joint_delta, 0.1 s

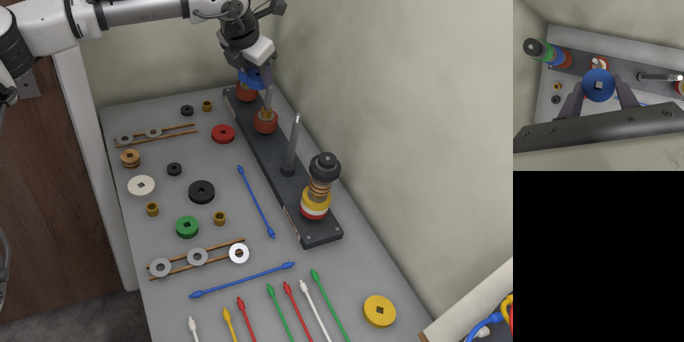R joints -53 100 85 89 -87 -74 148, 883 59 1014, 42 -5 -90, -11 -99 0, 49. Torso joints 630. Base. Camera 250 -369 1555, 57 36 -74, 61 -79 8

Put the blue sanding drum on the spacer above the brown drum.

R504500500494502499500494
